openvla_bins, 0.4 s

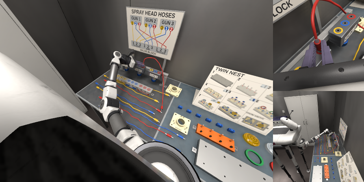R 49 -220 762, 87 10 48, 27 71 -65, 13. Base. Camera 596, 0 -67 -75

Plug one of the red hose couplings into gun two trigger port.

128 134 135 128 128 128 0 128 128 128
